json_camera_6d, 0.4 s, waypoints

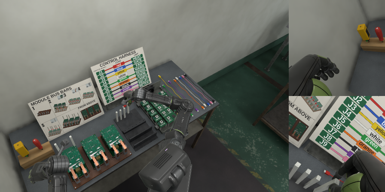R -112 52 1450, -6 63 77, -57 -66 49, 0, tips 15 36 125, 16 57 126, 7 45 63, -10 43 56, -22 42 51. L -422 347 927, -5 63 78, 99 13 -5, 65, tips 15 -6 124, 21 -87 125, 4 -87 125, -13 -87 122, -28 -90 109. Base. Camera 1339, 5 -63 -78
{"right": {"position": [-0.112, 0.052, 1.450], "rotation": [-0.820, 0.410, -0.400, -0.570, -0.658, 0.492], "gripper": 0.000, "thumb": [0.015, 0.036, 0.125], "index": [0.016, 0.057, 0.126], "middle": [0.007, 0.045, 0.063], "ring": [-0.010, 0.043, 0.056], "little": [-0.022, 0.042, 0.051]}, "left": {"position": [-0.422, 0.347, 0.927], "rotation": [0.133, -0.765, 0.630, 0.990, 0.133, -0.047], "gripper": 0.065, "thumb": [0.015, -0.006, 0.124], "index": [0.021, -0.087, 0.125], "middle": [0.004, -0.087, 0.125], "ring": [-0.013, -0.087, 0.122], "little": [-0.028, -0.090, 0.109]}, "base": [0.000, 0.000, 0.000]}

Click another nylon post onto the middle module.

{"right": {"position": [-0.173, 0.086, 1.333], "rotation": [-0.820, 0.414, -0.395, -0.570, -0.655, 0.497], "gripper": 0.000, "thumb": [0.016, 0.050, 0.120], "index": [0.018, 0.044, 0.121], "middle": [0.007, 0.045, 0.063], "ring": [-0.010, 0.043, 0.056], "little": [-0.021, 0.042, 0.051]}, "left": {"position": [-0.422, 0.347, 0.926], "rotation": [0.133, -0.766, 0.629, 0.990, 0.133, -0.047], "gripper": 0.066, "thumb": [0.015, -0.006, 0.124], "index": [0.021, -0.087, 0.125], "middle": [0.004, -0.087, 0.125], "ring": [-0.013, -0.087, 0.122], "little": [-0.027, -0.089, 0.109]}, "base": [0.000, 0.000, 0.000]}
